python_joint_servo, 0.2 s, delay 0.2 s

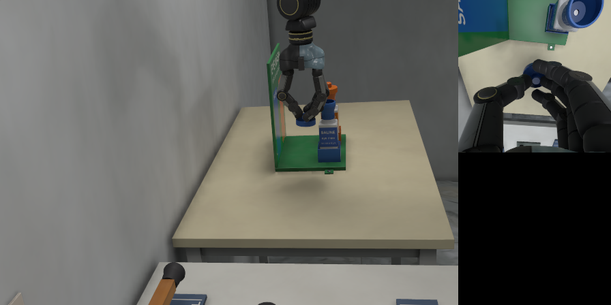R joints -37 56 -32 86 37 48 148, 788 219 994, 0 0 -100, -92 -40 0, 13, tips 0 -17 175, 30 5 176, 0 20 178, -30 6 176. Torso joints 659. Base. Camera 141 1547 1465, 52 -77 -36, -85 -52 -10
arm.servo_j([-0.651, 0.972, -0.564, 1.510, 0.638, 0.845, 2.580])
arm.gripper.move(0.013)
arm.move_thumb(0.000, -0.017, 0.175)
arm.move_index(0.030, 0.005, 0.176)
arm.move_middle(0.000, 0.020, 0.178)
arm.move_ring(-0.030, 0.006, 0.176)
torso.move(0.659)
base.move(0.000, 0.000, 0.000)

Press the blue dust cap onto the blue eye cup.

arm.servo_j([-0.580, 0.880, -0.591, 1.590, 0.604, 0.863, 2.479])
arm.gripper.move(0.000)
arm.move_thumb(0.000, -0.012, 0.173)
arm.move_middle(0.000, 0.013, 0.176)
